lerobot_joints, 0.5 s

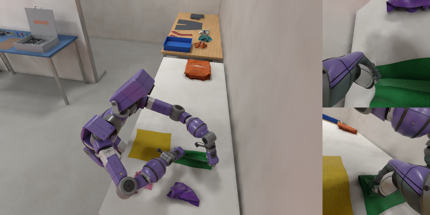R joints 96 33 -88 106 -112 31 -164, 456 88 828, -8 34 -94, 48 84 26, 0, tips 15 41 123, 21 55 126, 4 55 126, -12 49 122. L joints 104 17 -71 51 65 -70 -18, 678 124 829, -9 36 -93, -68 67 32, 0, tips 12 -48 121, 22 -53 125, 3 -56 126, -12 -49 122. Torso joints 369. Base. Camera 659 -687 1956, -30 69 -66, 91 41 2
{"right_j1.pos": 96.4, "right_j2.pos": 33.2, "right_j3.pos": -88.1, "right_j4.pos": 106.1, "right_j5.pos": -112.0, "right_j6.pos": 31.0, "right_j7.pos": -164.4, "right_grip.pos": 0, "right_thumb_x.pos": 14.7, "right_thumb_y.pos": 41.4, "right_thumb_z.pos": 123.5, "right_index_x.pos": 20.6, "right_index_y.pos": 55.2, "right_index_z.pos": 125.8, "right_middle_x.pos": 3.8, "right_middle_y.pos": 55.0, "right_middle_z.pos": 125.5, "right_ring_x.pos": -12.3, "right_ring_y.pos": 48.6, "right_ring_z.pos": 121.8, "left_j1.pos": 104.4, "left_j2.pos": 17.2, "left_j3.pos": -71.2, "left_j4.pos": 50.6, "left_j5.pos": 64.9, "left_j6.pos": -69.9, "left_j7.pos": -18.3, "left_grip.pos": 0, "left_thumb_x.pos": 12.3, "left_thumb_y.pos": -47.8, "left_thumb_z.pos": 121.2, "left_index_x.pos": 22.4, "left_index_y.pos": -53.1, "left_index_z.pos": 125.2, "left_middle_x.pos": 3.2, "left_middle_y.pos": -55.8, "left_middle_z.pos": 125.7, "left_ring_x.pos": -12.3, "left_ring_y.pos": -48.8, "left_ring_z.pos": 121.7, "t1.pos": 369.3, "forward.pos": 0.0, "left.pos": 0.0, "turn_left.pos": 0.0}

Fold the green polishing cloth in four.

{"right_j1.pos": 99.3, "right_j2.pos": 30.2, "right_j3.pos": -88.8, "right_j4.pos": 107.3, "right_j5.pos": -118.4, "right_j6.pos": 40.2, "right_j7.pos": -158.1, "right_grip.pos": 69, "right_thumb_x.pos": 15.3, "right_thumb_y.pos": 6.5, "right_thumb_z.pos": 124.4, "right_index_x.pos": 20.6, "right_index_y.pos": 87.1, "right_index_z.pos": 125.0, "right_middle_x.pos": 4.2, "right_middle_y.pos": 86.4, "right_middle_z.pos": 125.3, "right_ring_x.pos": -12.7, "right_ring_y.pos": 87.6, "right_ring_z.pos": 121.5, "left_j1.pos": 102.0, "left_j2.pos": 22.3, "left_j3.pos": -69.0, "left_j4.pos": 55.8, "left_j5.pos": 70.1, "left_j6.pos": -64.4, "left_j7.pos": -18.9, "left_grip.pos": 69, "left_thumb_x.pos": 15.3, "left_thumb_y.pos": -5.9, "left_thumb_z.pos": 124.3, "left_index_x.pos": 20.9, "left_index_y.pos": -87.0, "left_index_z.pos": 125.2, "left_middle_x.pos": 4.4, "left_middle_y.pos": -85.9, "left_middle_z.pos": 125.5, "left_ring_x.pos": -12.2, "left_ring_y.pos": -84.6, "left_ring_z.pos": 121.8, "t1.pos": 369.8, "forward.pos": 0.0, "left.pos": 0.1, "turn_left.pos": 0.0}
